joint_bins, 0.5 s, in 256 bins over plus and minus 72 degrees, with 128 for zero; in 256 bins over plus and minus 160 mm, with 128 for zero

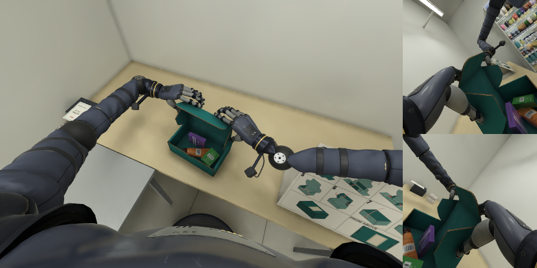R joints 64 49 -111 114 -67 -35 129, 481 -35 202, 50 53 -69, 44 53 72, 96, tips 15 -14 122, 21 106 124, 4 106 125, -13 107 122, -28 102 104. L joints 49 28 -52 50 138 -85 -102, 549 105 203, -11 -72 -69, 14 68 -73, 96, tips 14 14 122, 21 -105 124, 4 -106 126, -13 -107 122, -28 -104 102. Torso joints 823. Base. Head 7 58. Camera 119 8 719, 53 7 -85, 12 -99 0

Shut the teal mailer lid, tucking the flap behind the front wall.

117 120 121 131 124 107 100 255 128 129 128 128 128 128 128 128 128 128 128 128 128 128 128 109 141 133 149 134 133 106 255 129 127 128 128 128 128 128 128 128 128 128 128 128 128 128 128 128 128 128 128 128
